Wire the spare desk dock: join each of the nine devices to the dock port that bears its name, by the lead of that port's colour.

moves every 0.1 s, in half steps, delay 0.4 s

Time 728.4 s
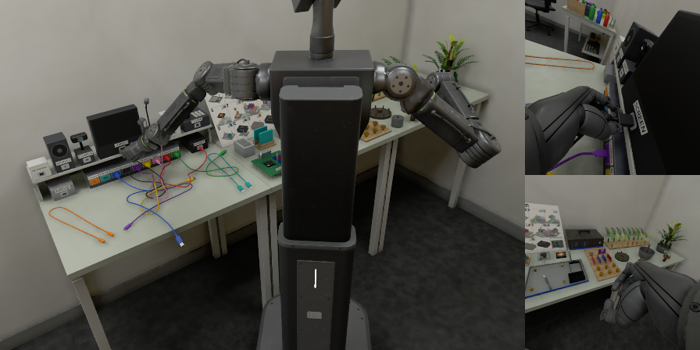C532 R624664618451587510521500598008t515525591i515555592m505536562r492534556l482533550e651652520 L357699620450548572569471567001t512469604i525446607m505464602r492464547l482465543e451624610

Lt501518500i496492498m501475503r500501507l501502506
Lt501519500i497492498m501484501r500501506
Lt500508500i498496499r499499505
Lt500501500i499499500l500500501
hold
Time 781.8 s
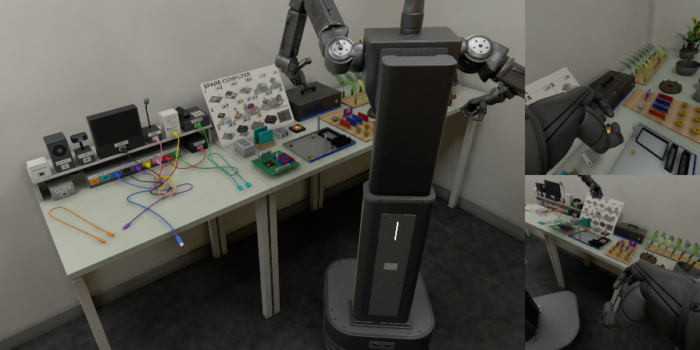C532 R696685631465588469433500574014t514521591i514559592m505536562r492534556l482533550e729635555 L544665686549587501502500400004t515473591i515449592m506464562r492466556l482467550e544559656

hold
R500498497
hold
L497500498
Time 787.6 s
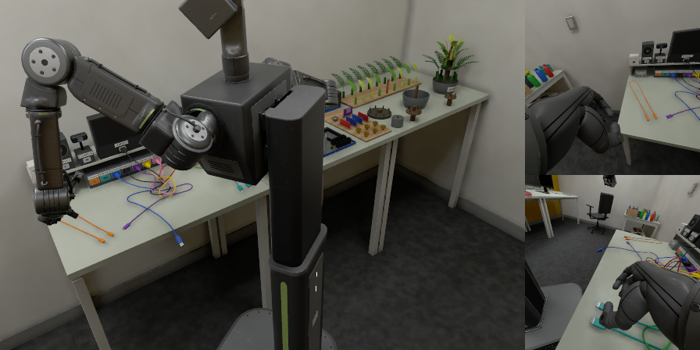C532 R476708596521588458411500455014t514521591i514559592m505536562r492534556l482533550e548643599 L367664472518587546593500464004t515473591i515449592m506464562r492466556l482467550e395559462

hold
hold
hold
R507516498500502500500
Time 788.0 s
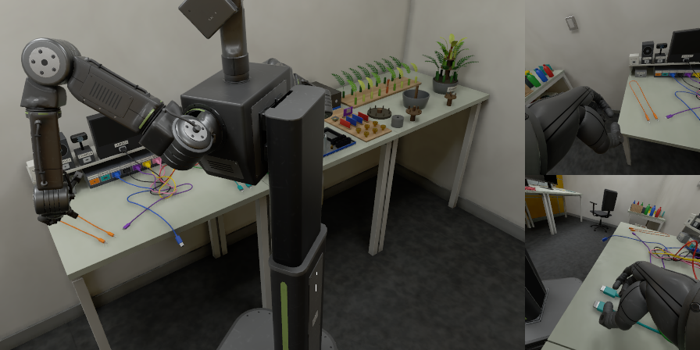C532 R477721597522588459412500453014t514521591i514559592m505536562r492534556l482533550e544649597 L367664472518587546593500464004t515473591i515449592m506464562r492466556l482467550e395559462

R511532496
R511538496500504500500
R510534497
R512524501
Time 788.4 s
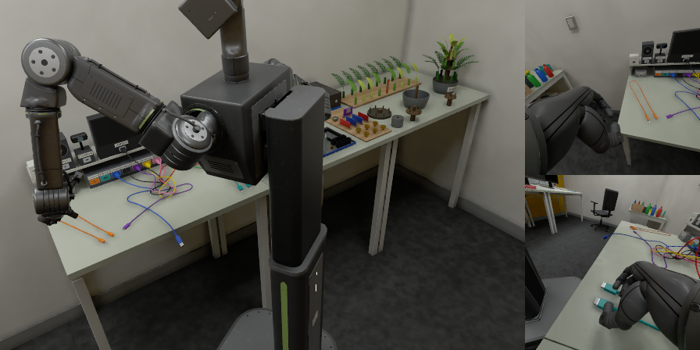C532 R478723597522588459412500453014t514521591i514559592m505536562r492534556l482533550e544649597 L367664472518587546593500464004t515473591i515449592m506464562r492466556l482467550e395559462

R515516507
R521508512
R526504513
R520490510
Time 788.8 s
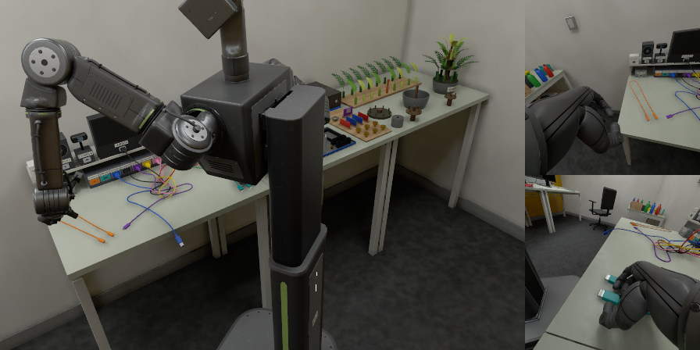C532 R479729597521588458411500454014t514521591i514558592m505536562r492534556l482533550e543653595 L367664472518587546593500464004t515473591i515449592m506464562r492466556l482467550e395559462

R509480505
R488478493
R462482483500502500500
R443490473498502499500
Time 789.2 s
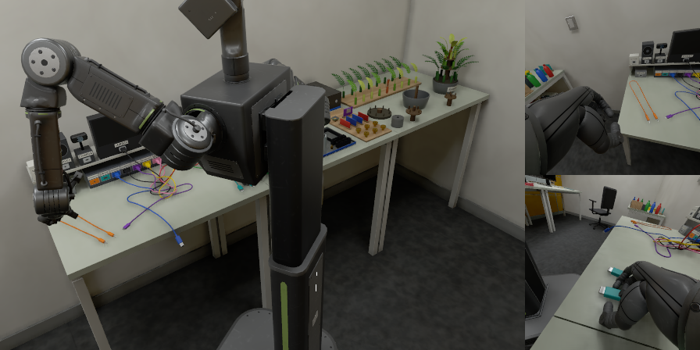C532 R483730599521588458411500454014t514521591i514559592m505536562r492534556l482533550e544652595 L367664472518587546593500464004t515473591i515449592m506464562r492466556l482467550e395559462

R433494468498504499500e468518508
R445504472
R462510480
R480518490
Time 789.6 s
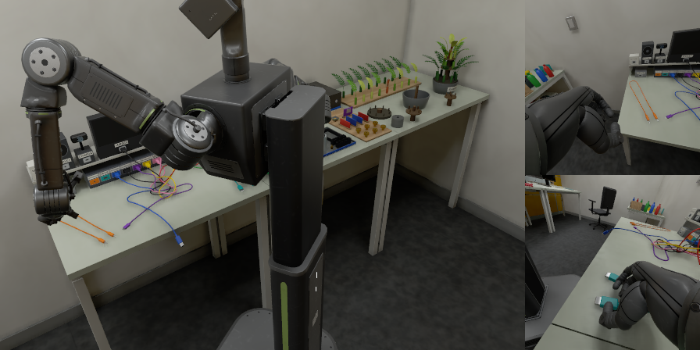C532 R478727597521588458411500455014t514521591i514559592m505536562r492534556l482533550e543652595 L367664472518587546593500464004t515473591i515449592m506464562r492466556l482467550e395559462

R492520494
R500516497
R501508498500500500500
hold
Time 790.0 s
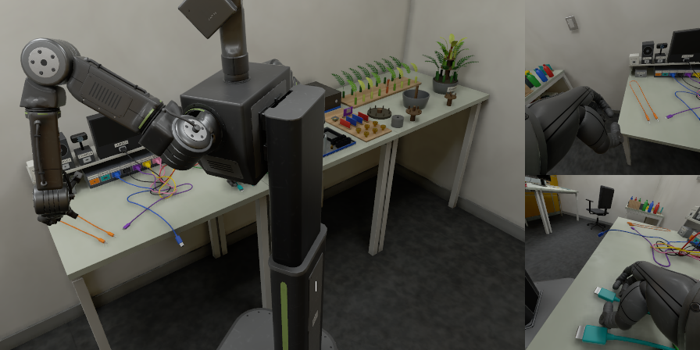C532 R470728593522588457410501456014t514521591i514559592m505536562r492534556l482533550e538655596 L367664472518587546593500464004t515473591i515449592m506464562r492466556l482467550e395559462

hold
Rt500503500i500497500
R503502500t501505500i501495500
hold
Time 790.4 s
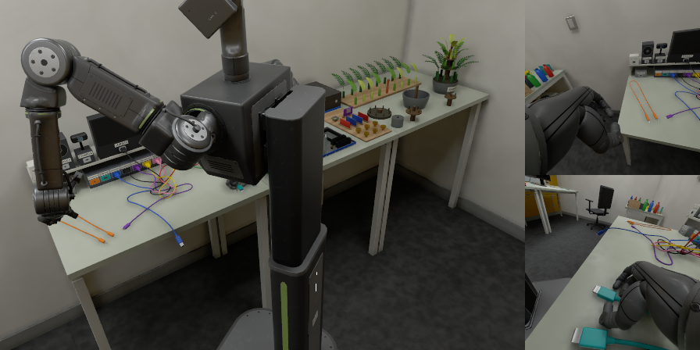C532 R469730593521588457410501456014t514521591i514558591m505536562r492534556l482533550e537657595 L367664472518587546593500464004t515473591i515449592m506464562r492466556l482467550e395559462

Rt500503500i500495500
R501502498i500495500
Rt499502500
Rt499498500i500499500
R501500498t500508496i502492495m500501499r500500498l500500499
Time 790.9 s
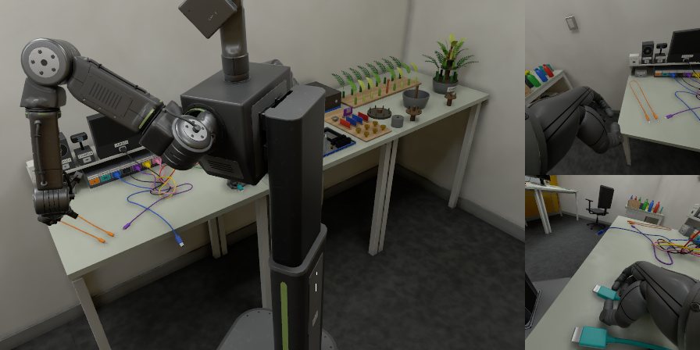C532 R469731593521588457410501456007t515525590i515553591m505536562r492534556l482533550e537657595 L367664472518587546593500464004t515473591i515449592m506464562r492466556l482467550e395559462

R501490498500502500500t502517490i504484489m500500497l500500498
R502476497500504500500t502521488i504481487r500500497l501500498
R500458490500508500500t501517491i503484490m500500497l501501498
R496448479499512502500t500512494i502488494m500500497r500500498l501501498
